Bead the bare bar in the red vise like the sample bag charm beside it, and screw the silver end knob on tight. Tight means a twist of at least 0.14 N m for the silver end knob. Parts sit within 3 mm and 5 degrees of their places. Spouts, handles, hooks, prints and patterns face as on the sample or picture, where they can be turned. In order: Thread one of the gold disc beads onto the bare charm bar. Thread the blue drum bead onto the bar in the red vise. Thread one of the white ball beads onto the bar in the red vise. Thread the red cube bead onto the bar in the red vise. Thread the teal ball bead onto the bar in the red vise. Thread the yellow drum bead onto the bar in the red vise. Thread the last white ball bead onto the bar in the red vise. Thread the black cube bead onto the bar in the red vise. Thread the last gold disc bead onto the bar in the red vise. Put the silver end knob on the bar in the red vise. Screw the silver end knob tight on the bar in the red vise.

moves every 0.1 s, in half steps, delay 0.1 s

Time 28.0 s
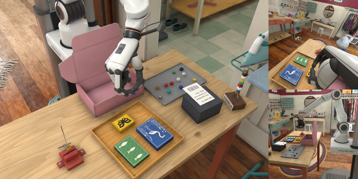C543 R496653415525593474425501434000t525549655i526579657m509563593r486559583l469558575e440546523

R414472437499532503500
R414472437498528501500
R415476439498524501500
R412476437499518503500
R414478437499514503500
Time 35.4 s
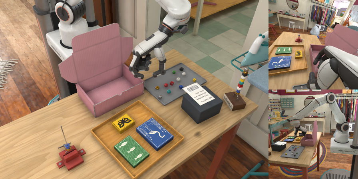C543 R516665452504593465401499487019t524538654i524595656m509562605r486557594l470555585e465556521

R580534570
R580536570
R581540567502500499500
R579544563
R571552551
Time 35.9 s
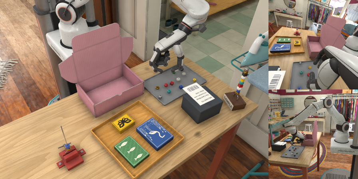C543 R538674470502593464400499491019t524538654i524595656m509562605r486557594l470555585e482568525

R558554537
R536546517
R517534505
R504518501
hold
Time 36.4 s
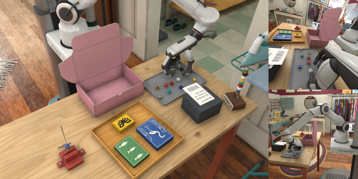C543 R551687478502593464400498491019t524538654i524595656m509562605r486557594l470555585e494581527

R498498501501500497500
hold
Rt501503500i500497500
R499506496t501505500i501495500
R499514492501500497500
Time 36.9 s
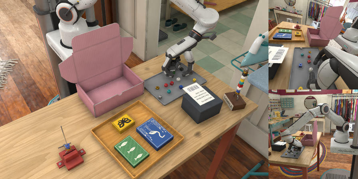C543 R551688478503594465400500491019t524538654i524595656m509562605r486557594l470555585e494580527

R499516492i500495500
R498512494i500495500
Rt500501500i500495500
R497500499t500502500i501495500
Rt500503500i501495500
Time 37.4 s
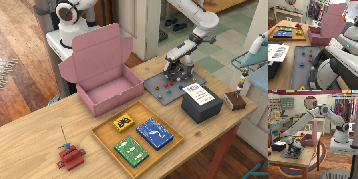C543 R552692476504594466400501491010t525543654i525587657m509562605r486557594l470555585e495582526

Rt500504500i501495500
Rt500504500i500495500
Rt500504500i500495500
Rt500499500i500499499
Rt500501499i500498498m500500497r500500498l500501498
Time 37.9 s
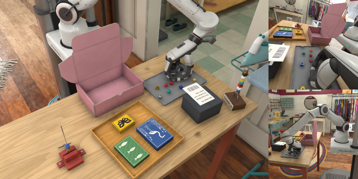C543 R552692476504594466400501491003t524547655i526581657m509562605r486557594l470555585e495582526

Rt500502499m500499495r500500496l501501496
R497496499t501504499i501496499r500500496
R495484498m500500495r500500496l501501496
R489468493t500504499m500500495r500500496l500501497
R473452478r500500496l500501497
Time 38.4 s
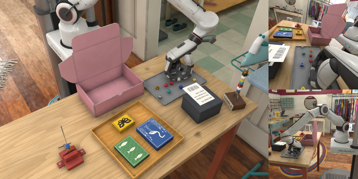C543 R552690476504594466400501491002t525547654i526580657m509561600r486557589l470556580e494581526

R456440460t500504499m500500496r500501496l500501497
R438440445500500500500m500501497r500501497l500501497
R429448438
R426454433m500501498r499502498
R422458430
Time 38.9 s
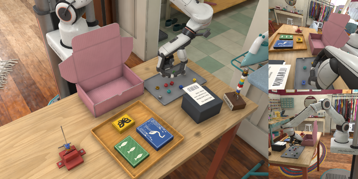C543 R539677464505594466400502490002t524548655i526580657m509562594r486558584l469558575e482569522

R422462428499500503500
R419464427
R420466429
R417466427
R420468429498500501500
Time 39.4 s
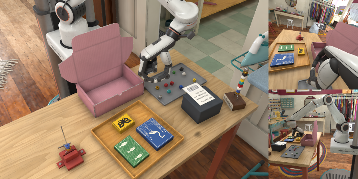C543 R518667445505594466401501490002t524548655i526580657m510563593r485560583l469558575e468559517

R419468427
R422468428
R419466427499500503500
R418466425
R418466425
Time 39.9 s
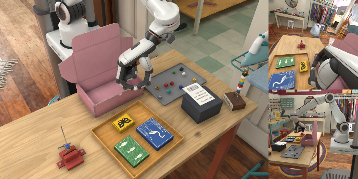C543 R497658425505594466401501489002t524548655i526580657m510563593r485560583l469558575e456554514

R420466429498500501500
R420466429
R420468429
R418470425
R421472426
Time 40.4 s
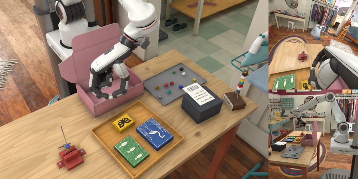C543 R476650405505594467401502488002t524548655i526580657m510563593r485560583l469558575e447552510

R419474427496500501500
R419478427t501504498
R418482425
R424490429499500503500
R431498437
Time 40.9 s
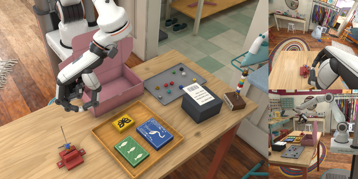C543 R454644384506594466401502488002t524548654i526580657m510563593r485560583l469558575e441554503

R448504455
R469504473
R488502489
R497500497
hold
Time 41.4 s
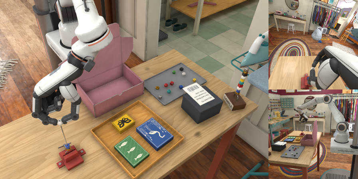C543 R443644373505594466401501488002t524548654i526580657m510563593r485560583l469558575e439556497

hold
R499504503
R499510504
R499514503
R499516503
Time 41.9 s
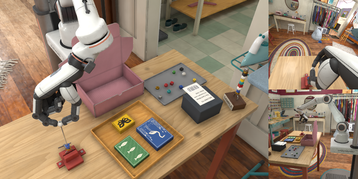C543 R443646373505594466401500488002t524548654i526580657m510563593r485560583l469558575e439557497

R499516503
R499518503
R499530503
R499546503
R501562502
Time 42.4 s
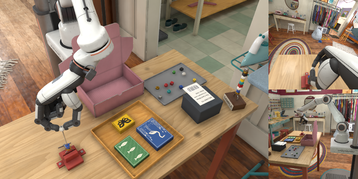C543 R443653373504594466401500488002t524548654i526580657m510563593r485560583l469558575e439558495

R499568503
R499562503
R499554503
R501538502
R501520502
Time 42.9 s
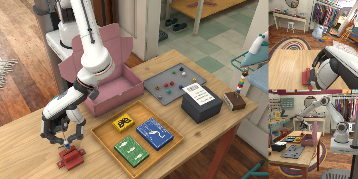C543 R443670373504594466401500488002t524548654i526580657m510563593r485560583l469558575e441562490

R499506503
hold
hold
Rt501503499i500497499
Rt500501500i500499500
Rt500499500i500501500
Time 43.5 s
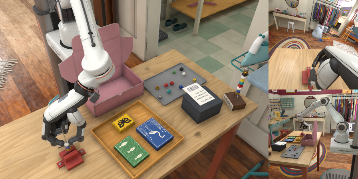C543 R443672373504594466401500488002t524548654i526580657m510563593r485560583l469558575e442563489

R499496503t500498500i500501500
R498488513t500498500i500502500
R497482527t500497500i500503500
R497476539t500494500i499508499m500499504r500499503l500499502
R505476549t500494500i499509499m500499508r500498507l501498505
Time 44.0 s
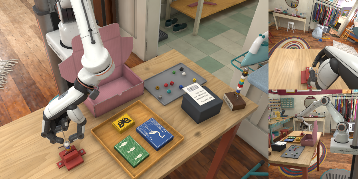C543 R442670376504594465401500488006t524546655i526582657m510563593r485560583l469558575e441561491

R534480554t500497500m499500509l500499505
R563490554500498500500m499500508r500499507l500501504
R585496555502494499500i499501500r500500503l500500502
R595498554502488499500m500500503r500500503l501500502
R596500551502480499500r500500502
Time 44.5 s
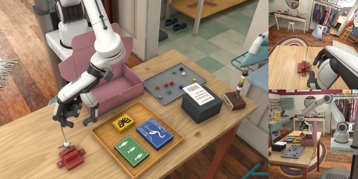C543 R454666390505594465401501486014t524541654i525592657m509562604r486557592l469557581e443555501

R598502550500474500500l501500502
R599502552500470500500l500499502
R596502555501466497500m500500501
R593502559501464497500
R588500564501466497500l501499501
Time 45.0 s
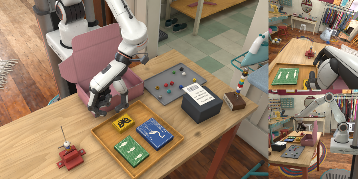C543 R481667404513594467407500463014t524541655i524592657m509562605r486557594l469556584e448553510

R584502570502466499500
R580500576502464499500
R574500578501464497500
R571500581501464497500
R566502585501466497500
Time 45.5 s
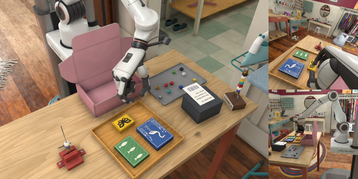C543 R504667424522594473424499435014t524541655i524592657m509561605r486557594l470555585e448549520

R566502591501466497500
R562502593502468499500
R557504590502474499500
R557512590504482499500
R561520591504486499500
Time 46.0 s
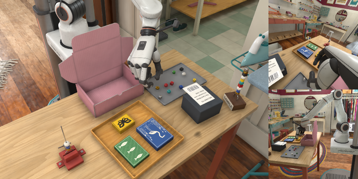C543 R521668448529594480445499416014t524541655i524592657m509561605r486557594l470555585e446547529

R563534582
R561546570
R553558549
R544564529
R529554511
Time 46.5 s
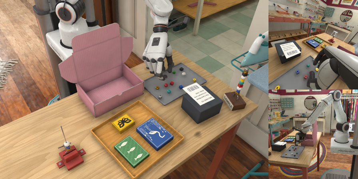C543 R538679468530594482450499413014t524541655i524592657m509561605r486557594l470555585e458551532

R515538501
R505518496
hold
hold
hold
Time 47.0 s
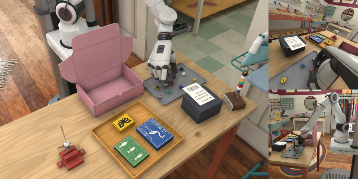C543 R543688470530594483451500413014t524541655i524592657m509561605r486557594l470555585e466555530

hold
hold
R496498499
hold
R497498499
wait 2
R500506500t500503500i500497500
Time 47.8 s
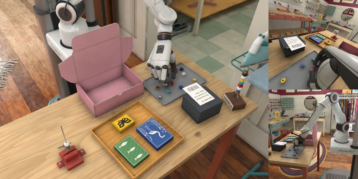C543 R542688469530594483451500413014t524541655i524592657m509561605r486557594l470555585e466555530

R502512499t500505500i501495500
R501512497i501495500
R501506497t500503500i501495500
R499502498499500498500t500502500i500495500
Rt500502500i500495500
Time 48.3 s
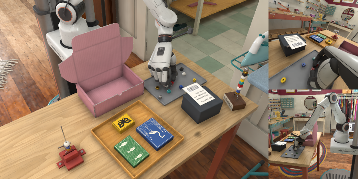C543 R543690469530594483451500413007t524546655i525587657m509561605r486557594l470555585e468556529

Rt500503500i500495500
R498498501t500503500i501494500
Rt500504500i501494500
Rt500504500i501494500
Rt500500499i500499499
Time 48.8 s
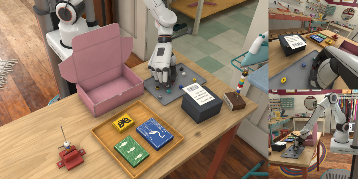C543 R543691469531594483451500413000t524549655i526580657m509561605r486557594l470555585e468556529

Rt500502498i500497497m500500498r500500497l500501498
Rm500499495r500500496l501500496
R497498499t501504498i501496498r500500496l501501496
R497486497m500500495r500500496l501501496
R494472494m500500495r500500496l501501496
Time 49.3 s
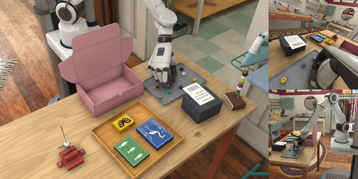C543 R543690469531594483451500413000t524549654i526579656m509561601r486557590l470556581e468556529

R480452479r500501496
R467440461m500500496r500501496l500501497
R452442443
R444446431m500501497r500501497l500501498
R440454426498504501500
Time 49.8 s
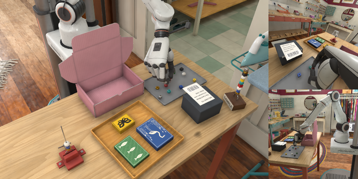C543 R537679461531594483451501413000t524549654i527578657m509561595r486558585l470558576e458551529

R437458423498506501500m500502498r499502498
R437464423498510501500
R434466421498512501500
R435468423498514501500
R433466424498516501500
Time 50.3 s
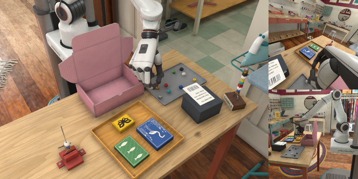C543 R521668440530594482446501416000t524549654i527578657m509563592r486560583l469558575e446547526

R432468428498516501500
R431468429498516501500
R427466430498516501500
R426466433498516501500
R424466435498516501500
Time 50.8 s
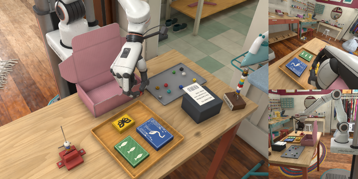C543 R502659419527594478435501424000t524549654i527578657m509563592r486560583l469558575e440546524

R422466436499516503500
R419466437499516503500
R420468441498516501500
R419468444498516501500
R417468444498514501500
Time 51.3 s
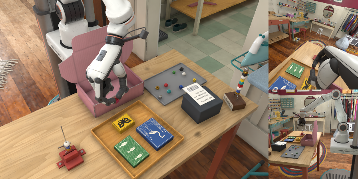C543 R481651402524594474425501434000t524549654i527578657m509563592r486560583l469558575e436546521

R417470444499512503500
R416474442499510503500
R417478440
R418484442498504501500
R423492442
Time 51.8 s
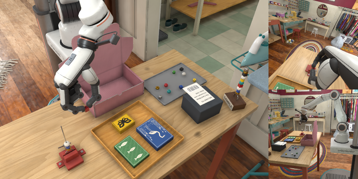C543 R458643385521594473419501441000t524549654i527578657m509563592r486560583l469558575e433547516

R433500449
R453504463
R471504476
R488504489
R497500499
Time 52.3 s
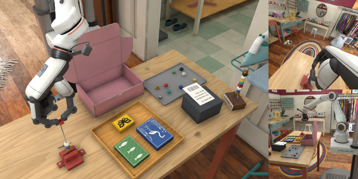C543 R443643373521594473419501442000t524549654i527578657m509563592r486560583l469558575e431550508

hold
R501498504498500501500
hold
hold
Ri500497499
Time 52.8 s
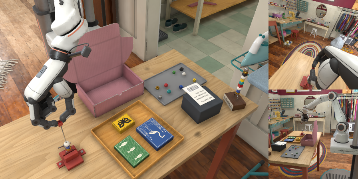C543 R443644372521594471419500442000t524549654i527578657m509563592r486560583l469558575e431550508

hold
hold
R499498504
hold
hold
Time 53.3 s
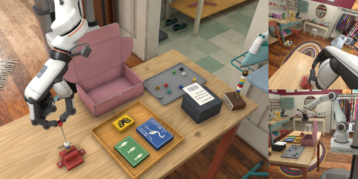C543 R443644373521594471419500442000t524549654i526579657m509563592r486560583l469558575e431550508

hold
R501502502
R503506501500502500500
R503512501
R501514502
R499520503
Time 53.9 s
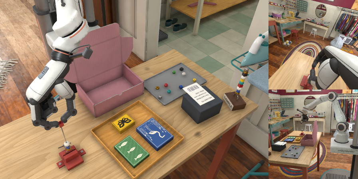C543 R443645373520594471418500442000t524549654i526579657m509563592r486560583l469558575e431550507

R499524503
R499540503
R498556501
R499568503
R501564502t501504499
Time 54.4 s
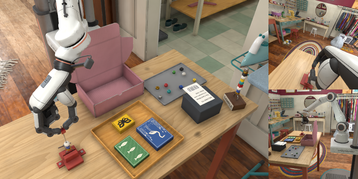C543 R443655373520594471418500442000t525550654i526579657m509563592r486560583l469558575e432552504

R501546502m500500501
R499528503t501503500i500497499m500499502r500500501l501500501
R499512503t501503499m500499503r500500502
Rr500499502l501499502
Rm500500502
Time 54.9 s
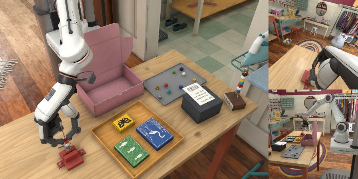C543 R443667373520594471418500442000t525550655i526579657m509562594r486559584l470558576e433554499

hold
Rt500502499i500498499r500500501
Rt500501500i500499500r500501500
R499496503t500499500i500501500m500500499
Rt500498500i500502500r500500499
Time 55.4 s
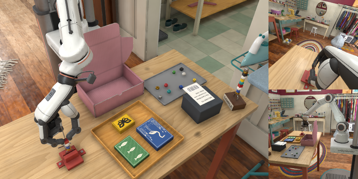C543 R443667373520594471418500442000t525550655i526579658m509562596r486559585l470557577e433554499

Rt500497500i500503500
Rt500494500i499509500m500500503r500500503l500500502
R499496503t499489501i498513499m500502505r500499503l500499505
R493490511t499490501i498512499m500501506l500499506
R486482520t499495499i499507499m499499507r500500503l501498504
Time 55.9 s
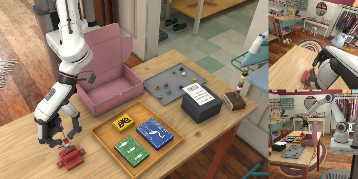C543 R443666373520594471418500442011t525543655i525588657m509562598r486559587l469557579e433554500

R480476533r500500503l501500502
R482472540t500501499m500499504r500500503l501500502
R506474553r500500503
R536476560
R562476567500504500500r500499502
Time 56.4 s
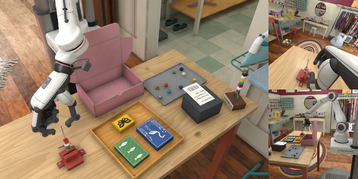C543 R440661382521593471418500443019t524538654i524595656m509561605r486558591l470556584e430549509

R575476569502508499500
R584476570502512499500
R588478569502518499500
R590482568502522499500
R589486566504522499500
